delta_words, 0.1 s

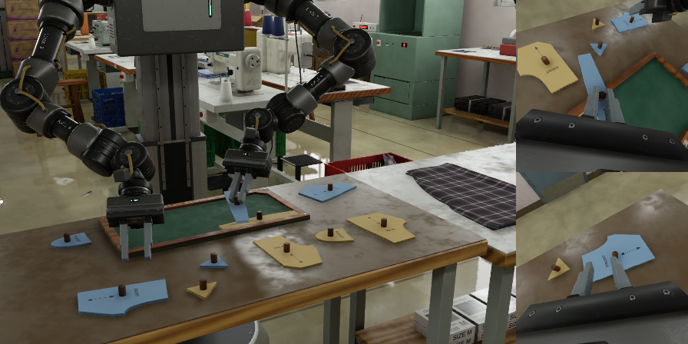R -241 494 1037, 11 66 -75, -99 1 -14, 32. L -55 478 1311, -26 67 -70, -93 0 36, 13. Camera 563, 0 30 95, 100 1 0

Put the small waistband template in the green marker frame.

R left 17 down 9 near 22 cw 7 L left 29 away 2 cw 9 close 13
